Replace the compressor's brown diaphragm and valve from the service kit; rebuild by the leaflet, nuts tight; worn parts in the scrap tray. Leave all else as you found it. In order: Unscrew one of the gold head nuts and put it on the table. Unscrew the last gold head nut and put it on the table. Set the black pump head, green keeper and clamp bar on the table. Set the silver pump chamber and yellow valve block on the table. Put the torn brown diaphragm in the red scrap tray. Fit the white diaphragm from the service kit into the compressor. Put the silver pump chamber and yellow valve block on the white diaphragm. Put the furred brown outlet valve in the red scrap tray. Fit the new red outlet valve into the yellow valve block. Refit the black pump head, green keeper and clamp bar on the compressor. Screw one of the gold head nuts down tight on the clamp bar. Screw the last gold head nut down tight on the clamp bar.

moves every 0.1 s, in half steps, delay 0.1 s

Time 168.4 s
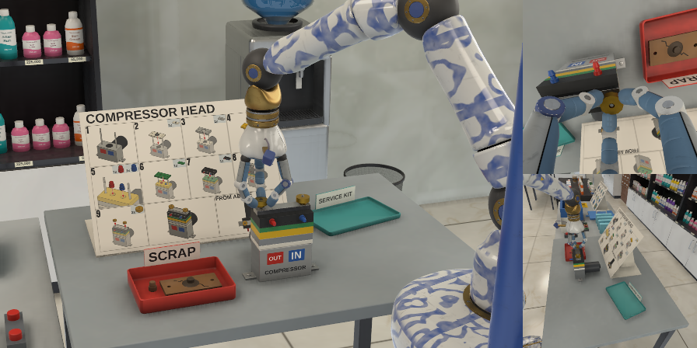C521 R501658629500600500408500540020t500483646i517510646m484508646e565561593

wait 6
R500500500500538500500t500510495i486492493m515493493
R500500500500576500500t500511495m515493492
R500500500502594501500i485493492
R500500500501596502500
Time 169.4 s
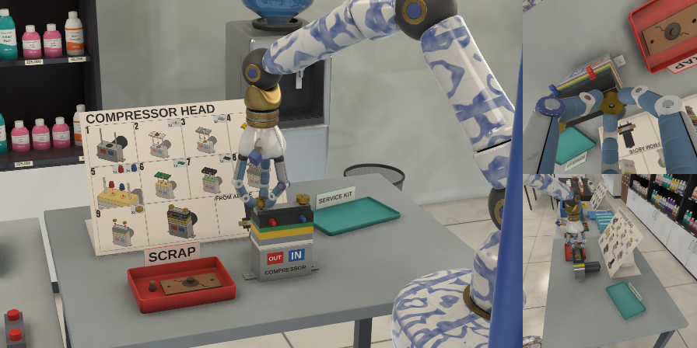C521 R501658629500600500433500575020t500483646i518508646m485510646e563561590

R500500500499596502500
R500500500500590500500
R499500502500558500500i483495492m513490492
hold
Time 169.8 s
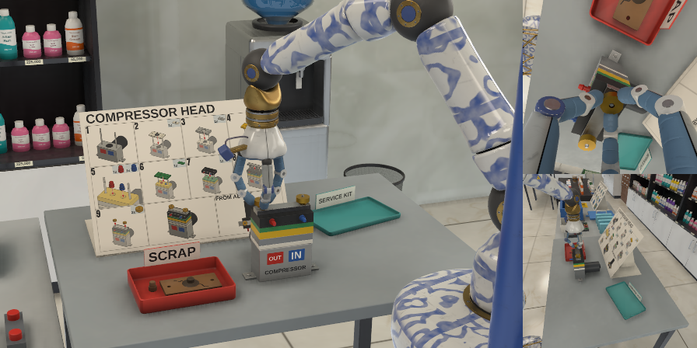C521 R501658629500600500484500599020t500483646i518508645m485510646e562560588

R501500502502504501500t500509496i486497494m511492494
Rt500510495i485496493m513492493
Rt500511495i484495493m514492493
Rt500508497i488496495m511493495
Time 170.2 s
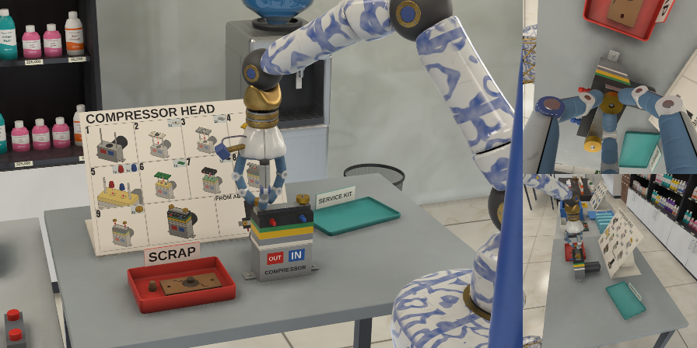C521 R501658629500600500489500599020t500483646i517509645m485509646e561560587

R500500508t500503499i496499499m504498499
R498500514t500499500i501500500m499500500
R498500520i501501500m499501500
R497500524t500500499i502502500m498502500
R499502525t500502498i503502500m497502500
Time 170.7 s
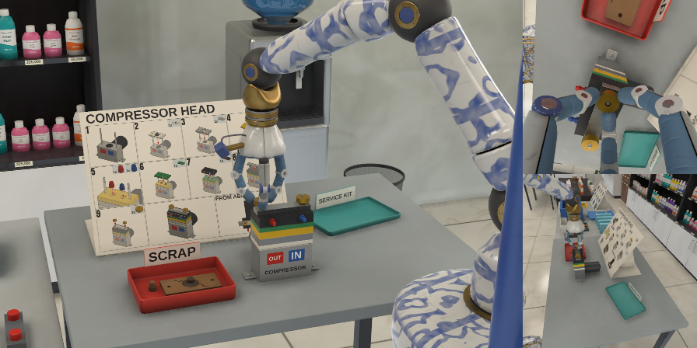C521 R500658630500600500489500599025t500477648i518509646m484508646e561561588

R496502526t500501498i505504500m494504500
R484504533t500498497i510507500m490507500
R472504538t500494497i514509501m486509501
R473502542t500495496i514508501m486508500
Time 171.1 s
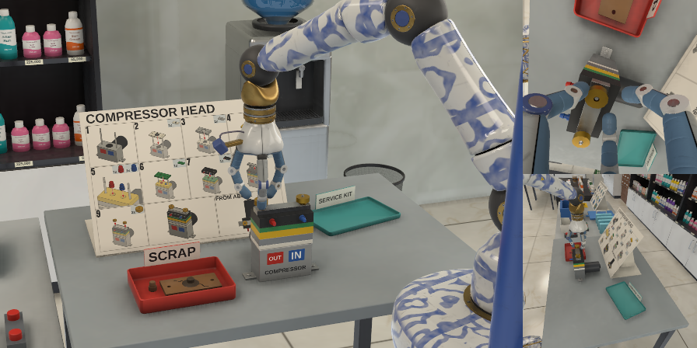C521 R498658635500600500489500599048t500460648i525514646m477513646e558565592

R485502542i508505500
R504500537t500504497i504502500m495503500
R521500529t500507498i501501500
R535500515t500506499
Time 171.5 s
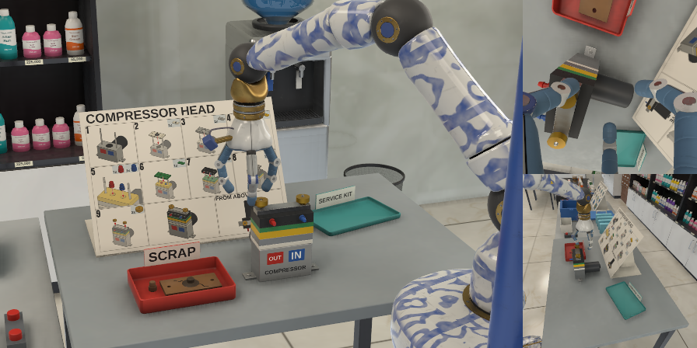C521 R494658641500600500489500599068t500454645i535520646m465520646e556568595

R548500502t500505500
R541498481t500499502
R528500469t500496503
R515500465t500494503
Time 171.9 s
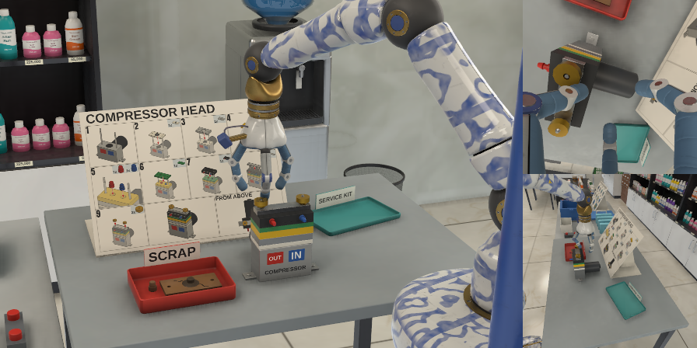C521 R502658643499600501490499599062t500465644i535520646m465520647e560565594

R500500465t500491503
R481502473498498499500t500492502
R470502487t500495501
R465500504
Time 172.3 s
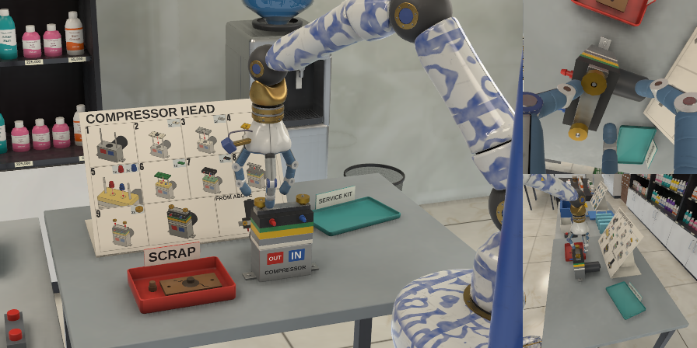C521 R502658636500600500488500599066t500458647i535520646m465520647e561562590

R466500517
R473500527t500503500
R485500535t500506499
R502500534t500508499
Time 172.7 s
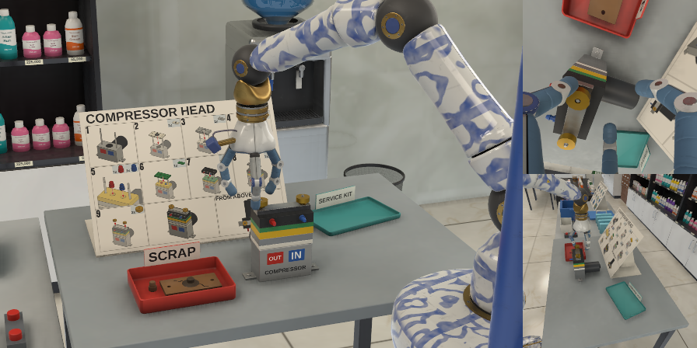C521 R495658639500600499488501599071t500451648i535520646m465520647e556568594

R519500529t500510499
R535500515t500508499
R548500502t500506499
R543500482
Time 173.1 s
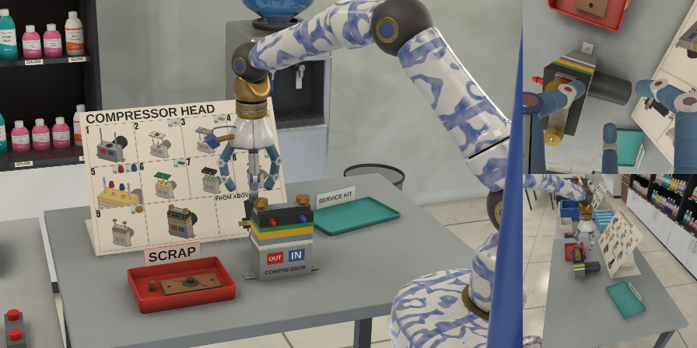C521 R497658644500600500489500599063t500463646i535520646m465520647e557568595

R530502469t500496501
R515500465t500494501
R500500465t500491502
R483500474t500491502
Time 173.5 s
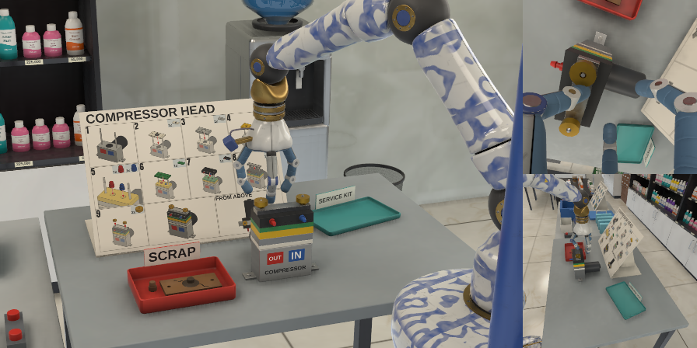C521 R504658639500600500488500599061t500466645i535520646m465520647e562563592

R471500485t500493501
R464500502t500496500
R464500516
R472500529t500502500
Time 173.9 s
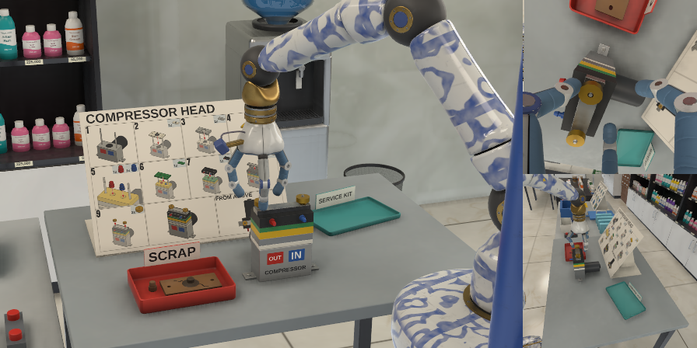C521 R499658636500600500488500599069t500454647i535520646m465520647e559564591

R485502535t500505500
R502502534t500508499
R519500529t500510499
R535500515t500509499
